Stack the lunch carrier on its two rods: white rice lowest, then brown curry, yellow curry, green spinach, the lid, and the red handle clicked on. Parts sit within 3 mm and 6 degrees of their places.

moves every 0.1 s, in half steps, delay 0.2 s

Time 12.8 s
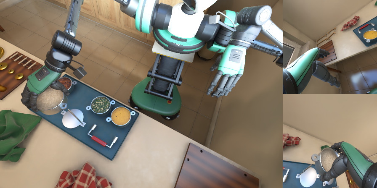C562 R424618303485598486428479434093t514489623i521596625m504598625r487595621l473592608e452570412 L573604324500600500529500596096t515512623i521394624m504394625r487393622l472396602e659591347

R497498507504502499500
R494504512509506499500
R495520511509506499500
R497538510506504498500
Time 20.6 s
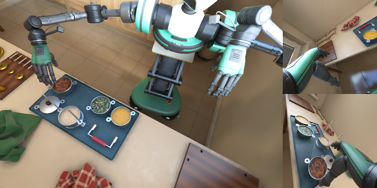C562 R404646351506598480529479407096t515478618i521615619m504616619r487616616l472612597e438624447 L574604324500600500529500596096t515512623i521394624m504394625r487393622l472396602e659591347

hold
R502514499
R503532498
R505560496
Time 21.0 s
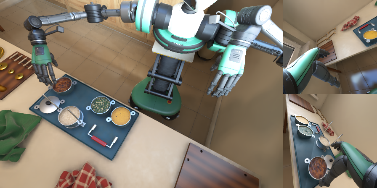C562 R404647351506598480529479407096t515478618i521615619m504616619r487616616l472612597e438624447 L574604324500600500529500596096t515512623i521394624m504394625r487393622l472396602e659591347

R505580494
R504584495
R502574499e508528501
R500556500e506518501
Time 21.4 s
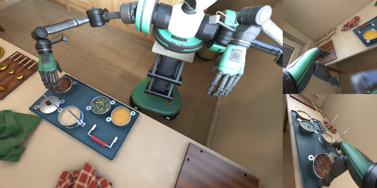C562 R405662350506598480529479407096t515478618i521615619m504616619r487616616l472612597e440632447 L574604324500600500529500596096t515512623i521394624m504394625r487393622l472396602e659591347

R500538500t500503502i500495503m500498502r500497502l500491506
R500520500t500509505i500490505m500492505r500491505l500487508
R501510502t500512506i500486506m500488506r500488505l500486508
Rt500513505i500487504m500488504r500488503l500496502
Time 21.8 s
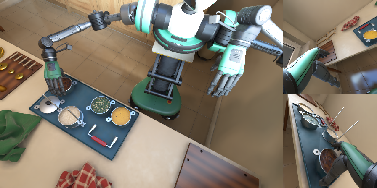C562 R405671350506598480529479407096t515481620i521611622m504613622r487613619l472603603e441635447 L574604324500600500529500596096t515512623i521394624m504394625r487393622l472396602e659591347

Rt500499499i500491501m500488501r500489501l500499501
Rt501499499i500496501m501500500r500494500l499503499
Rt501520504i500488503m500497501r500497500
R500500500t501544504i499481503m500492501r500499500
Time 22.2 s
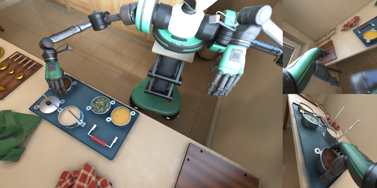C562 R405671350506598480529479407096t515485622i521600625m504601625r487598622l472596607e442635447 L574604324500600500529500596096t515512623i521394624m504394625r487393622l472396602e659591347

Rt502557500i499472502m500486501
R500498500i499469502r501491501
R500486500t502556498i499464500m501482499r501490501l501497501
R502468499m501481499
